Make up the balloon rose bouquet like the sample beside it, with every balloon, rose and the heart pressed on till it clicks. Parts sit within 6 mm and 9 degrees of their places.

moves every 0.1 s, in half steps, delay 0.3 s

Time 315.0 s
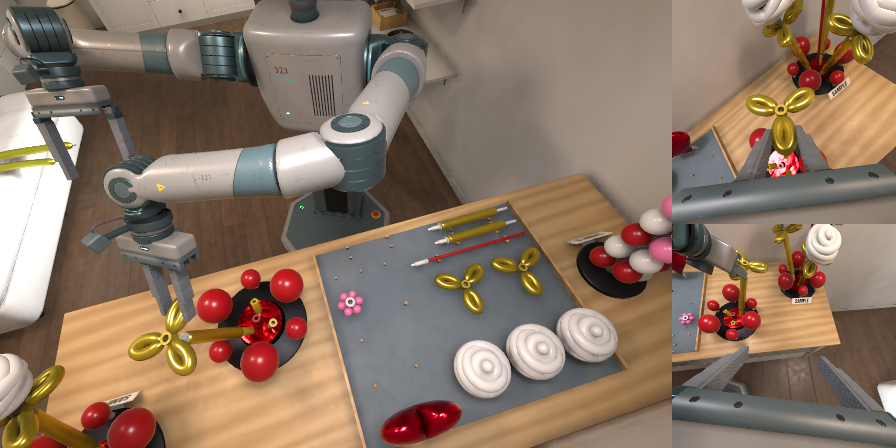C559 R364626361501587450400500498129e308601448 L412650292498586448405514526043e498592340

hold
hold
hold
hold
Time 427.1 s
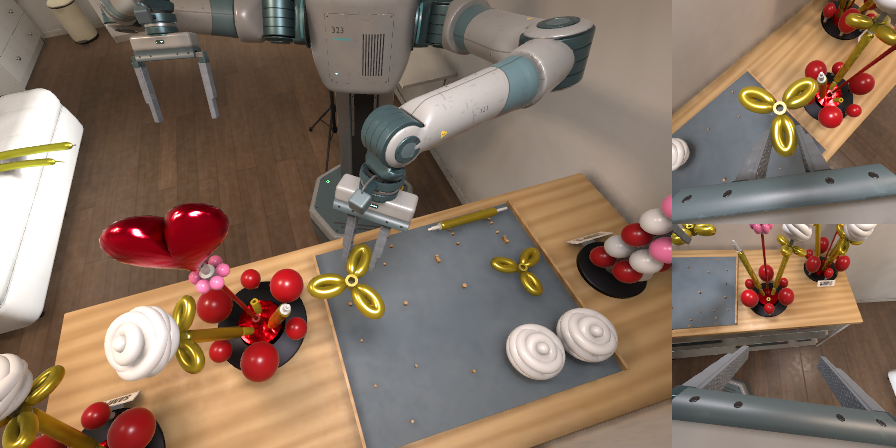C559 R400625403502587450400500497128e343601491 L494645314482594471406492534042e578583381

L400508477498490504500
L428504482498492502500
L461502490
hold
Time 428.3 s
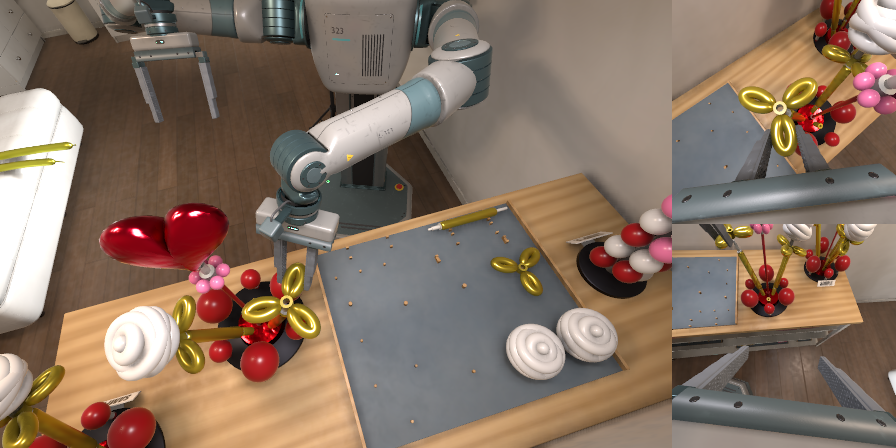C559 R400625403502587450400500497128e343601491 L468647307482594469404490525042e547589381

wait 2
L500508504
L497518506502500500500
L495524508
L495522506
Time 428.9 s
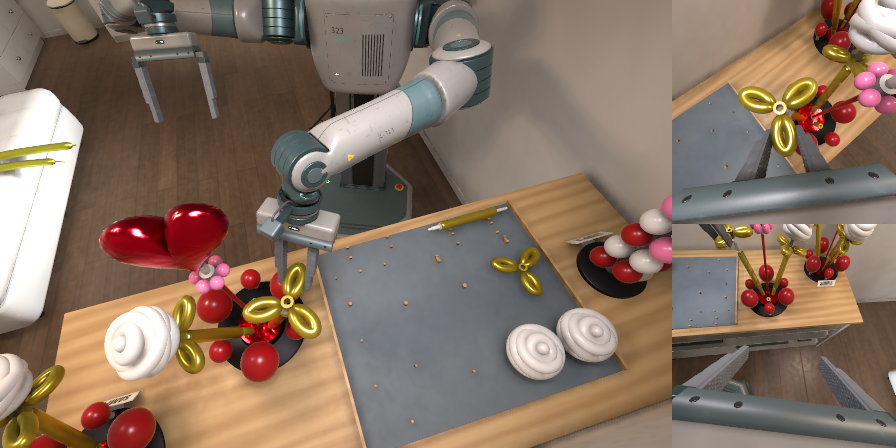C559 R400625403502587450400500497128e343601491 L468647307482593469404490525042e548589380

L495518506
L498514504500500504500
L500510504502500514500e519510492
L502506502507500527500
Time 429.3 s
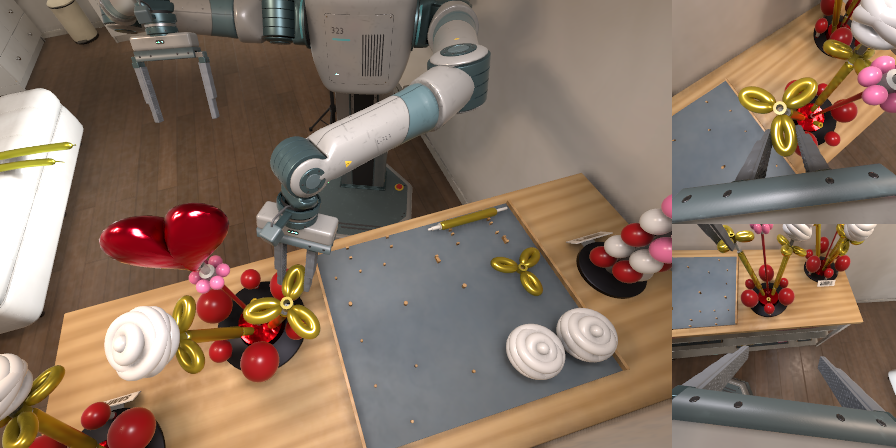C559 R400625403502587450400500497128e343601491 L467651307483594470404490525042e547591380

L504506502510500535500
L506506503510500537500
L504506502509500531500
L502504502506500521500
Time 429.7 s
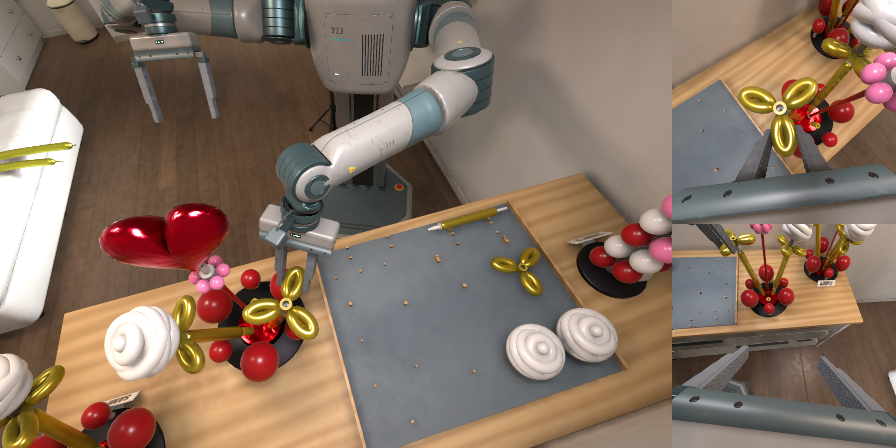C559 R400625403502587450400500497128e343601491 L466653307477593471405484525042e551592379

L500502504
L500498504502500504500
hold
hold
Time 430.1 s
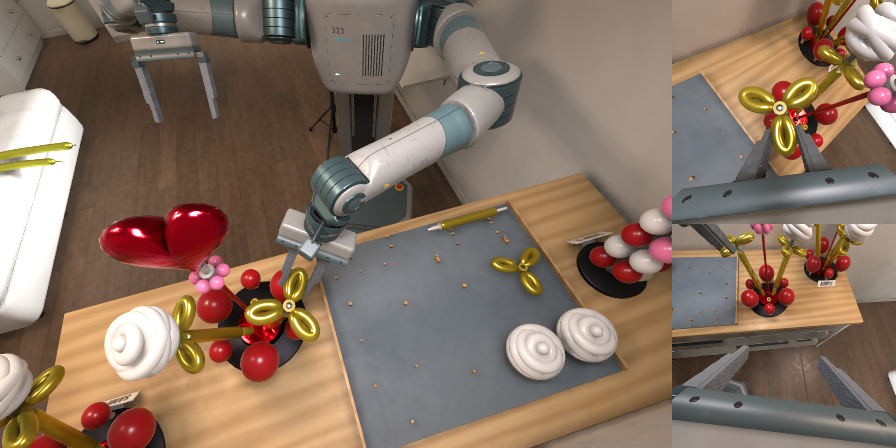C559 R400625403502587450400500497128e343601491 L467655307460588476409465524042e561598377

L504498500
hold
hold
L498508504
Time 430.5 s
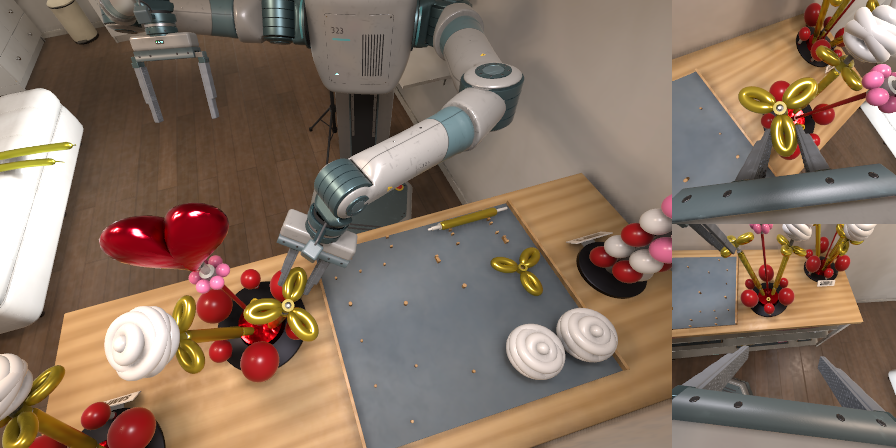C559 R400625403502587450400500497128e343601491 L466655308458588477410463523042e562598376

L496518504
L493520505
L496514504
L498506504
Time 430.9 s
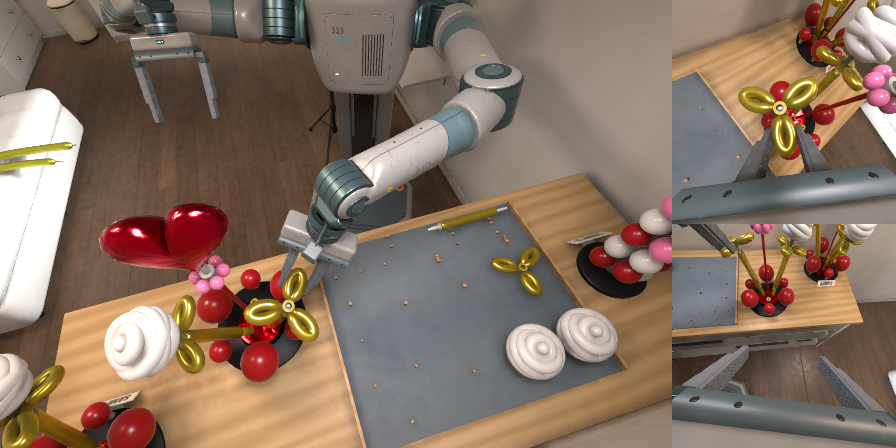C559 R400625403502587450400500497128e343601491 L466655307458588477410463523042e562598376

L502504504500500502524
hold
hold
hold
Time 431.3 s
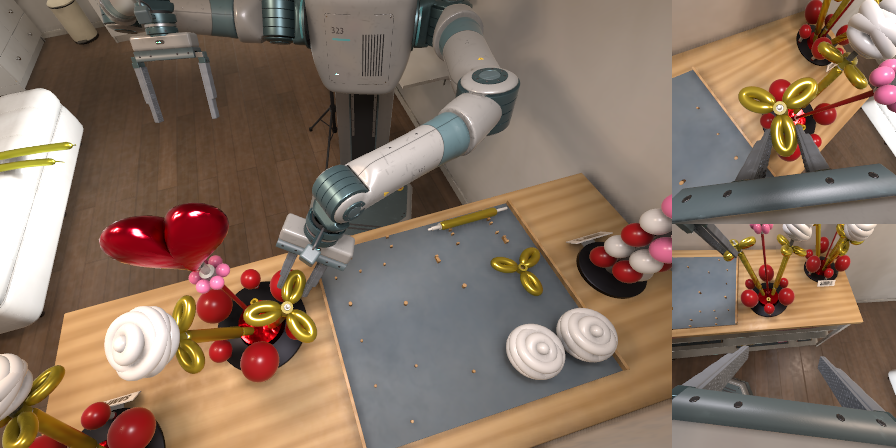C559 R400625403502587450400500497128e343601491 L465658308458588477410463523042e561600376

L504494502
L511480507
L523464511498498500540
L549450510494488495540
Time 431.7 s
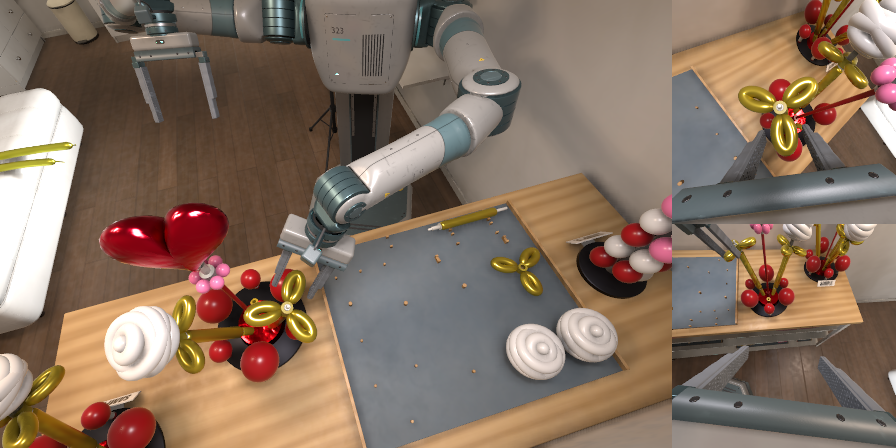C559 R400625403502587450400500497128e343601491 L465659308458588477410463523066e562601376

L578450505493476489540e551440514
L605468496490468485521e557438514
L622492486488462483500
L634516475488460483500
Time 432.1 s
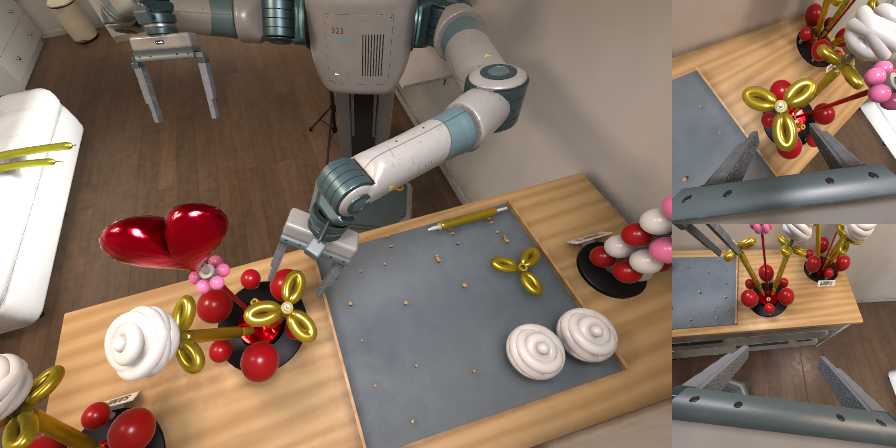C559 R400625403502587450400500497128e343601491 L468654309459588475410463522107e565598376

L638528469488460483500
L639536467488462483500e545488507
L638538469488462481500e539490508
L636540469488462483500e535492508
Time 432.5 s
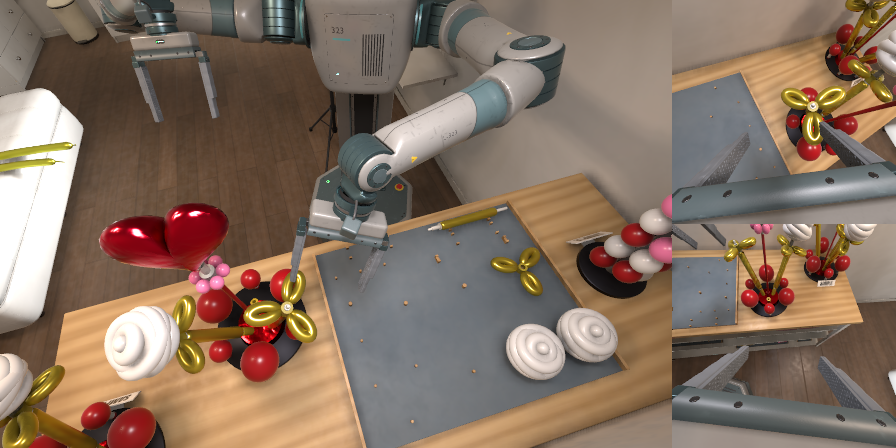C559 R400625404502587450400500497128e343601491 L487651307473589462404473505128e577588379

L636540469488462483500
L636542469490464483500
L638542471490464483500
L638542471490462483500e522516500
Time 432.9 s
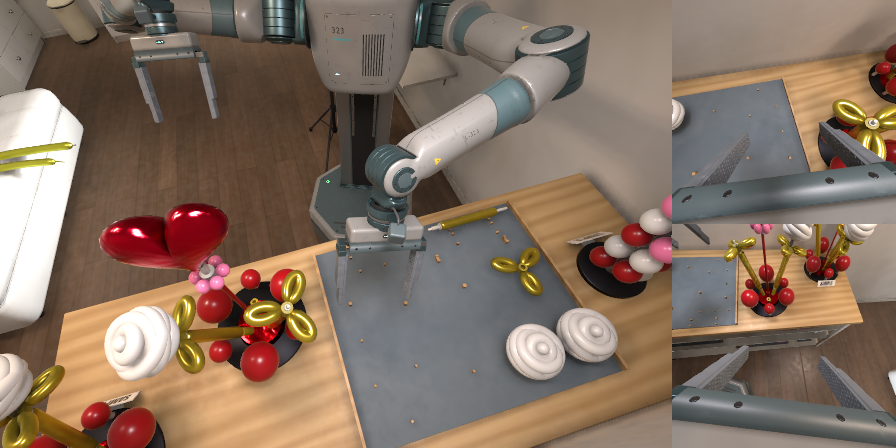C559 R400625403502587450400500497128e343601491 L513659300495587451403484482128e587586381

L638540473488462483500e516514500
L638538473488462483500e510518497
L636538473488462483500e509526495
L636540473488462483500e515542494
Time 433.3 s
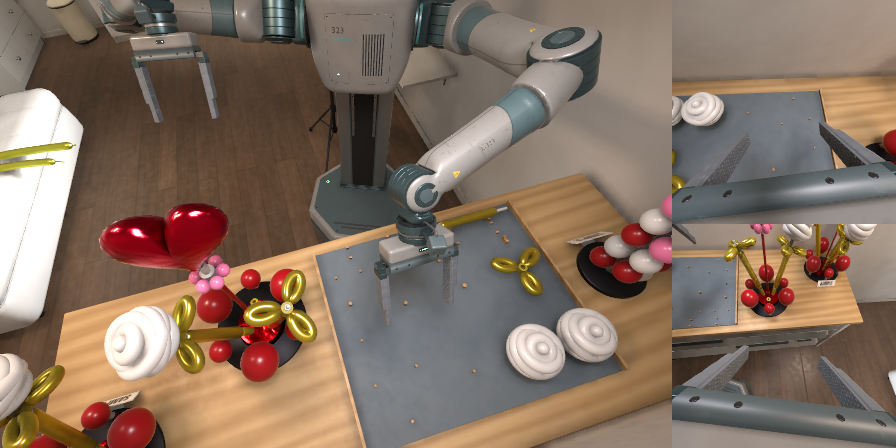C559 R400625403502587450400500497128e343601491 L533666296511584447407490465128e591588382

L638540473488464483500e517558490
L638540475488464483500
L638538475488464483500
L635538477486462482500e505566491
